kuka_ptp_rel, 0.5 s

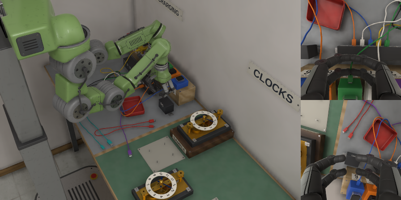R joints -16 -13 69 56 122 146 30, 484 -82 949, 0 0 -100, -30 95 0, 20, tips 18 -18 130, 18 18 131, -18 18 131, -18 -18 131. L joints -9 21 24 62 117 153 34, 547 123 904, -14 0 -99, 1 100 0, 0, tips 18 4 131, 18 -5 131, -18 -7 130, -18 7 130. Torso joints 764. Base. Camera -125 -1065 1966, 36 64 -68, 87 -50 -1

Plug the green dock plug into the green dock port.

R: PTP_REL {A1 0.11, A2 0.72, A3 -0.52, A4 -0.45, A5 0.24, A6 -0.25, A7 0.11}
R: GRIP(20.4)
L: PTP_REL {A1 0.25, A2 3.59, A3 -2.58, A4 -2.00, A5 1.82, A6 -2.17, A7 1.57}
L: GRIP(0.3)
L: SET_middle({middle_x 0.0, middle_y 0.9, middle_z -0.9})
SET_base({forward -0.3, left 0.0, turn_left 0.02})
